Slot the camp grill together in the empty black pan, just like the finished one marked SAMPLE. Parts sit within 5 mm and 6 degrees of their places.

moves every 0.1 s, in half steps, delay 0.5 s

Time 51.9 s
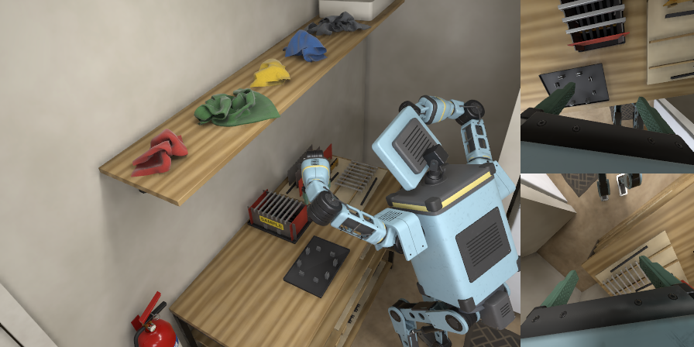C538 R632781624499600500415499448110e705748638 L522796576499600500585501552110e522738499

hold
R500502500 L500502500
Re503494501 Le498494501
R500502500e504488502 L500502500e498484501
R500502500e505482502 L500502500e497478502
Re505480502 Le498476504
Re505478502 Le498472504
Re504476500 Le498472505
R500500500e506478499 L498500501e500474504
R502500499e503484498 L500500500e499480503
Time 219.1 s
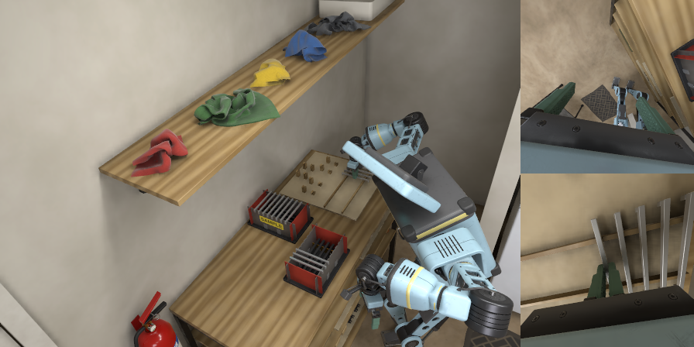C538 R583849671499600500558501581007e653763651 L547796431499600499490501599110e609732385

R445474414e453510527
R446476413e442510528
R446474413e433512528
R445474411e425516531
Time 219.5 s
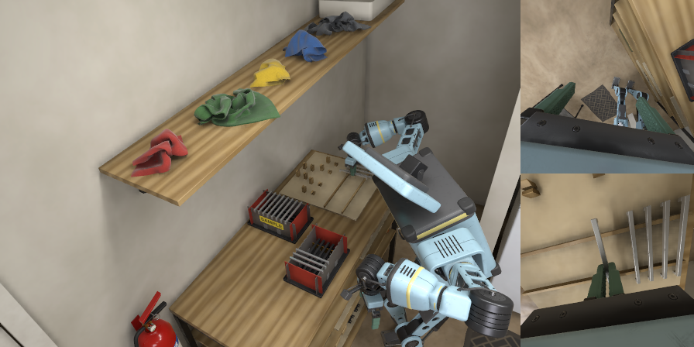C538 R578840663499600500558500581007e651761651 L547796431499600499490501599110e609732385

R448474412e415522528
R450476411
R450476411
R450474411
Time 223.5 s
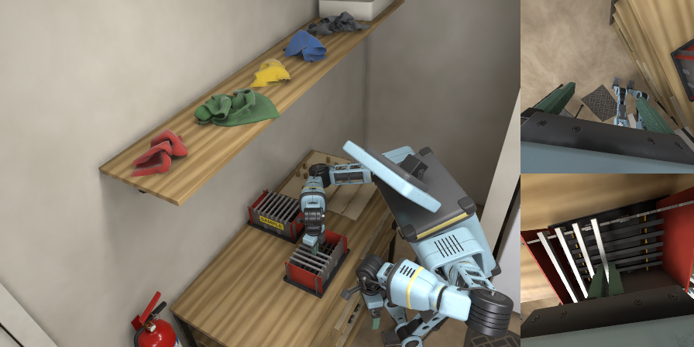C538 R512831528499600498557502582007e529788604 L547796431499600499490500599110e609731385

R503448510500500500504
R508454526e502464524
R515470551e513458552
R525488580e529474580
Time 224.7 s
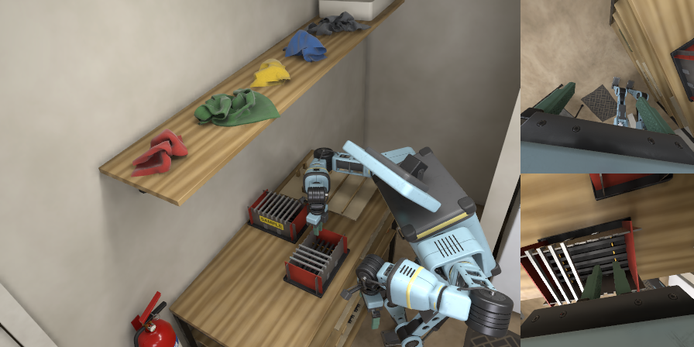C538 R520821553498600498557503582021e542780631 L547796431499600500490500599110e609731385

R544518599
R546518598
R547518600502500499500
R549518599
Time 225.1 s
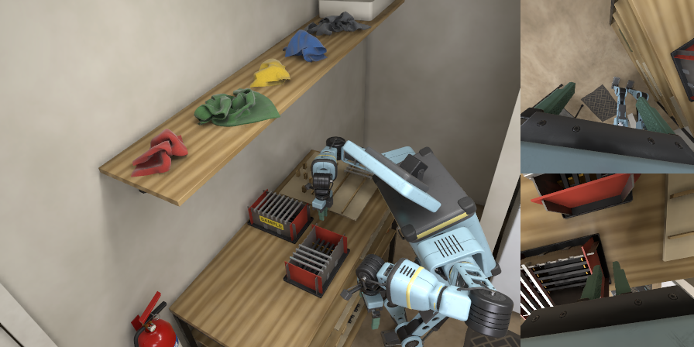C538 R528822574499600498557502582021e557779646 L547796431499600500490500599110e609732385

R551520598
R551520598e628472503
R552518597
R554518596
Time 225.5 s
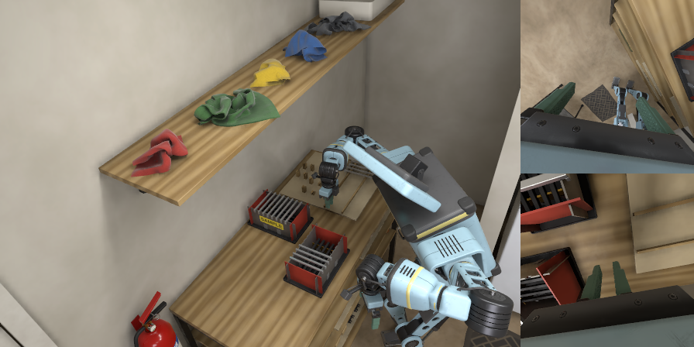C538 R540827599499600499557502582021e590775662 L547796431499600500490500599110e609732385

R554518596
R555520593e588480473
R557520592e580486471
R558520594e570486470
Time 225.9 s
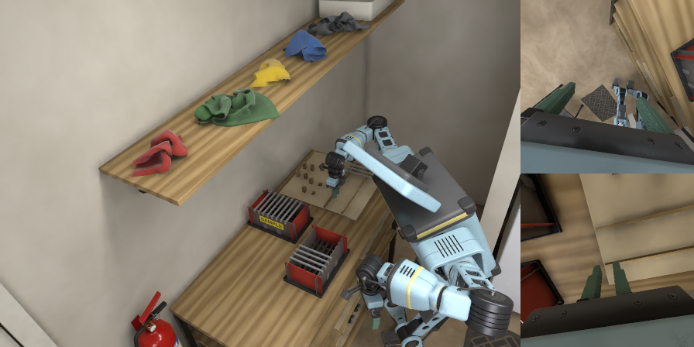C538 R549831618499600499557501582021e612770664 L547796431499600500490500599110e609732385

R559518593e559488471
R560518590e551492473
R561520587e542498476
R561522587502500499500e537502479
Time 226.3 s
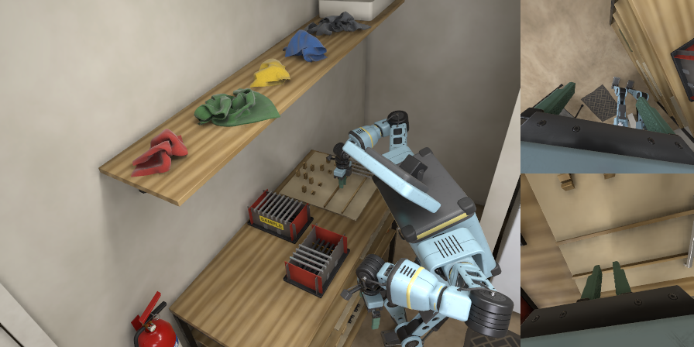C538 R563836642499600499557501582021e640763657 L547795431499600500490500599110e609732385

R554520575
R540518555
R523512533
R510506513
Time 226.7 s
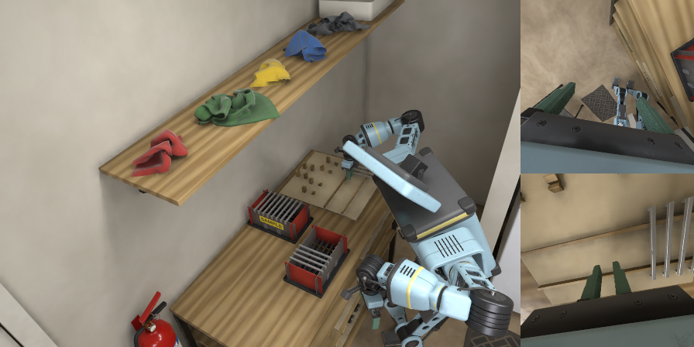C538 R577840662499600499557501582021e651761651 L547796431499600500490500599110e609732385

hold
hold
R499514498500502500500
R499530498
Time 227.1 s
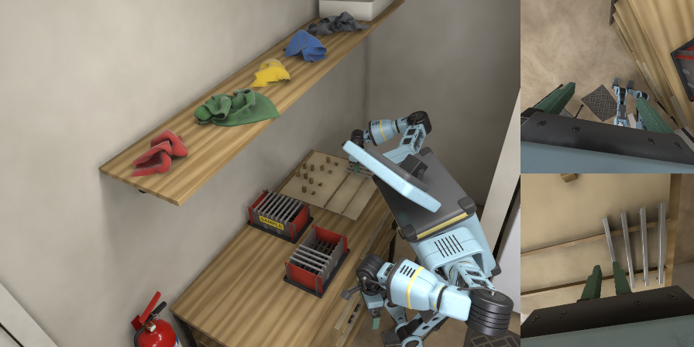C538 R586844676499600500557501582021e655762649 L547796431499600499490500599110e609732385

R497532499501502502500
R499526498e498514504
R499516498
hold
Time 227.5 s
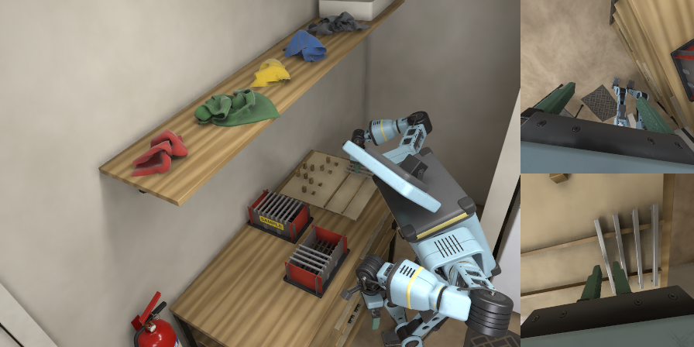C538 R588845678499600500557501582021e655762649 L547796431499600499490500599110e609731385

hold
R500498500500500500479
hold
hold
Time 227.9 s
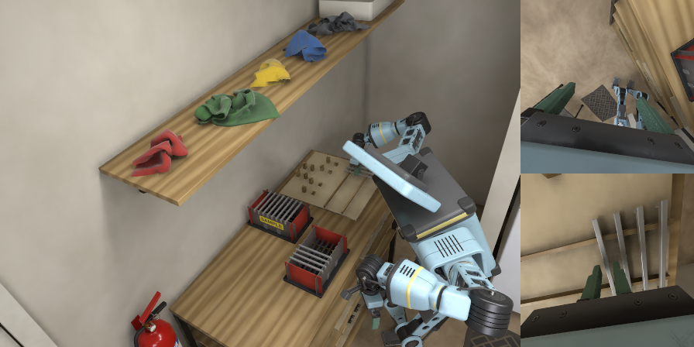C538 R588852677498600500558501581021e654764650 L547796431499600499490500599110e609731385

hold
hold
hold
R500478500
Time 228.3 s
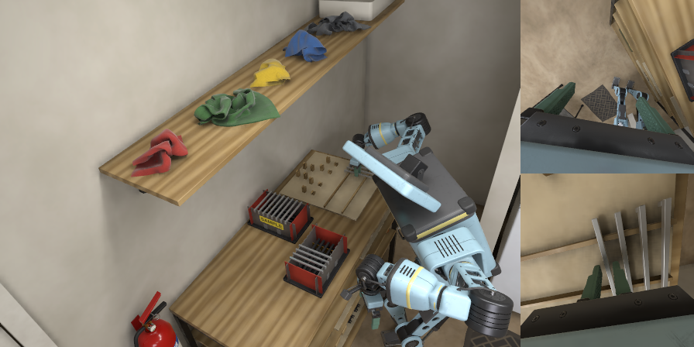C538 R587852677498600500558501581014e654764650 L547796431499600499490500599110e608731385

R498454497
R487450482
R474456466e497490499
R457464444e488496507
R445472423e474498515
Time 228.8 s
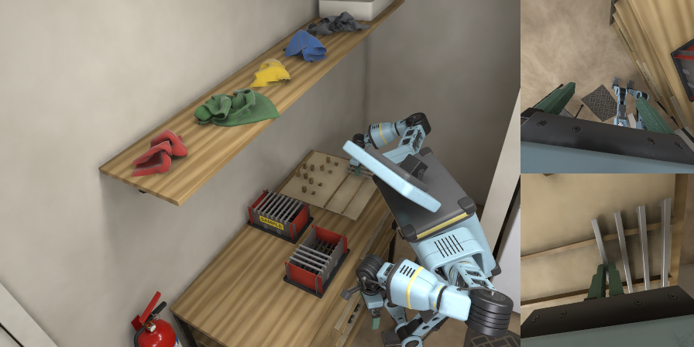C538 R587850677498600501558501581007e654764650 L547796431499600499490501599110e608731385

R441478416e463498521
R440478414e456502525
R442476413e450508526
R444476412e442510528
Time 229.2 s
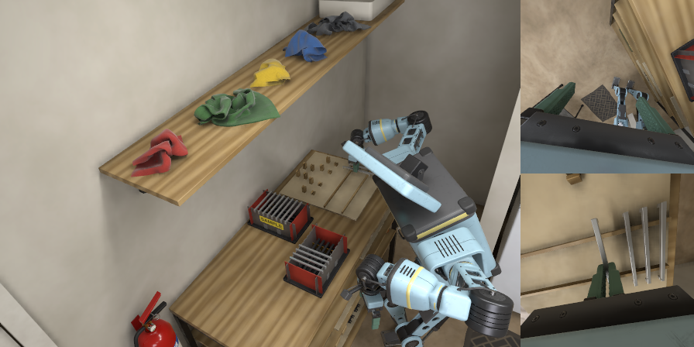C538 R583841672498600501558501581007e655761649 L547796431499600499490501599110e609731385

R445478411e436512529
R445478411500498500500e423518530
R448478412e413524529
R449476409
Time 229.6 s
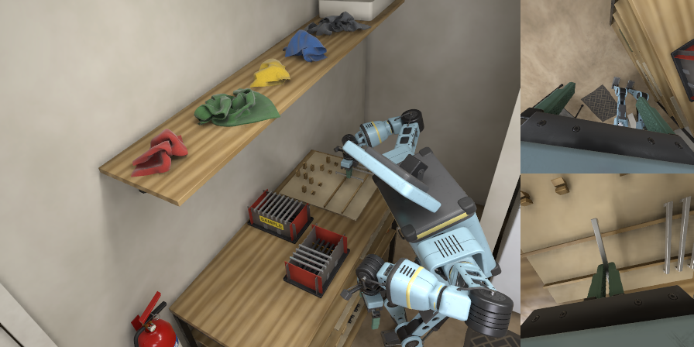C538 R569835651498600501558500581007e645761655 L547796431499600499490501599110e608731385

R449476409
R451478408497500499500
R451478408
R452478407
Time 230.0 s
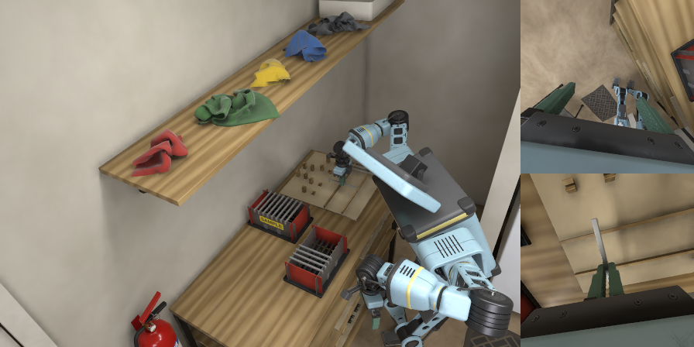C538 R557830631499600501558500582007e628765661 L547796431499600499490501599110e609732385

R454480407
R456484406
R456490406
R457496403e380522442
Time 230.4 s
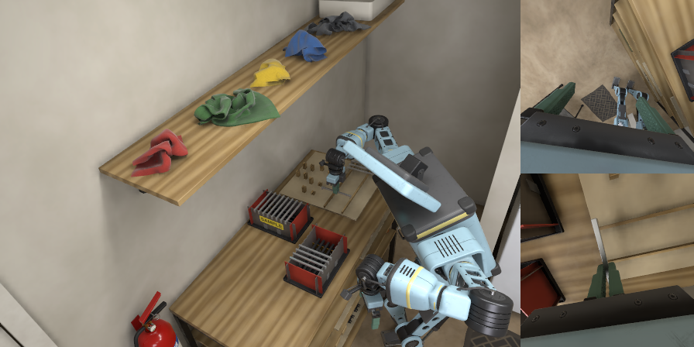C538 R546825611499600500558501582007e603771664 L547796431499600499490501599110e608731385

R457498400e386516433
R459498399e396514426
R463498402498498501500
R463498402
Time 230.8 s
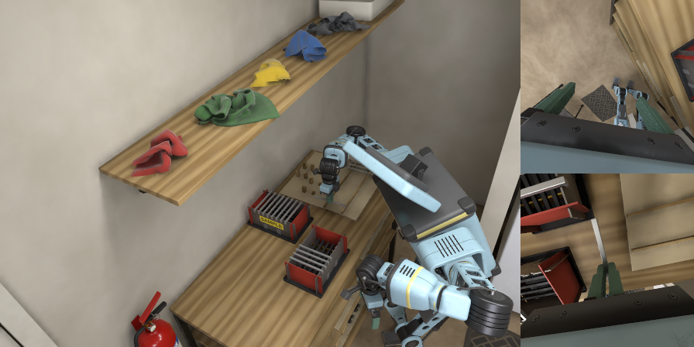C538 R536821590499600500558501582007e574779657 L547796431499600499490501599110e608731385

R465500398
R466502400e435482413
R467506401e446476416
R471510408
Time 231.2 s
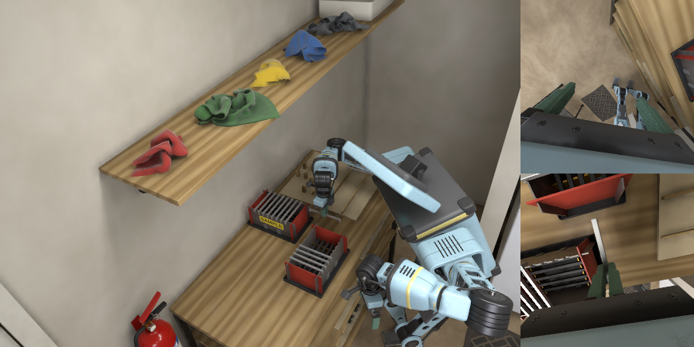C538 R527820568499600499557501582007e550782640 L547795431499600499490501599110e609732385

R479516429
R485516453
R493508476
hold
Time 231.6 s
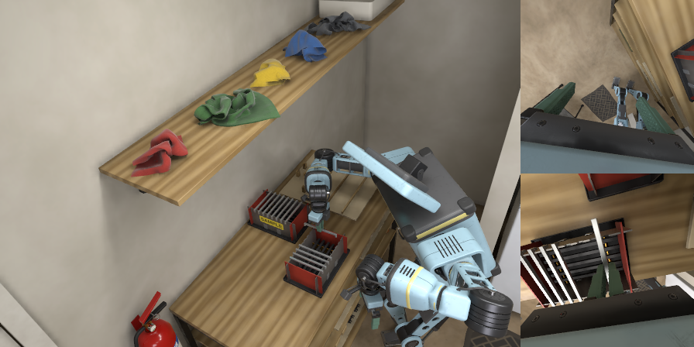C538 R519821545499600499557501582007e535781620 L547796431499600499490501599110e609732385

hold
hold
R500510500
R499520498501500502500
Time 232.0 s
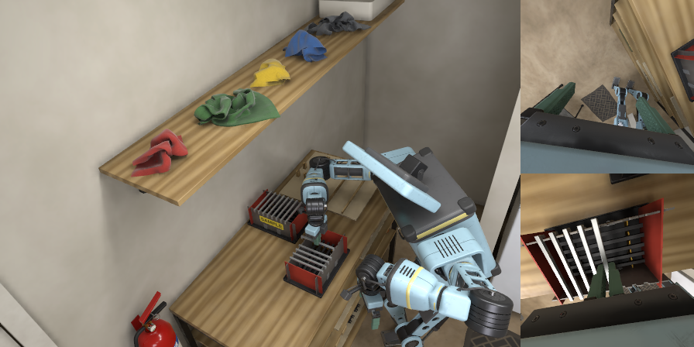C538 R516824534499600499557501582007e530782610 L547796431499600499490501599110e608732385

R500524500
R500522500
R500520500
R500518500
